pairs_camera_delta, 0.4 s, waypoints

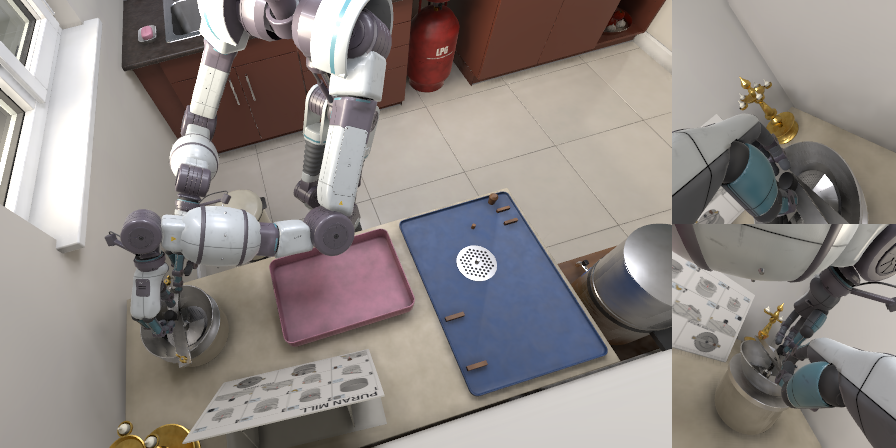R -418 127 1079, -3 81 58, -30 55 -78, 0, tips 45 96 117, 40 136 150, 8 50 80. L -434 228 965, 9 51 85, 5 -86 51, 32, tips 21 -31 153, 29 -83 155, 6 -84 155. Base. Camera 1113, -9 -50 -86

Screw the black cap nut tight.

R: position x=+0 y=+0 z=+0 thumb thumb_x=+0 thumb_y=+0 thumb_z=+0 index index_x=+0 index_y=-1 index_z=+0 middle middle_x=+0 middle_y=+0 middle_z=+0 | L: position x=+1 y=+4 z=+6 grip=-12 thumb thumb_x=+0 thumb_y=-6 thumb_z=+0 index index_x=+1 index_y=+4 index_z=-1 middle middle_x=+0 middle_y=+8 middle_z=+0 | base forward=+0 left=+0 turn_left=+0.0
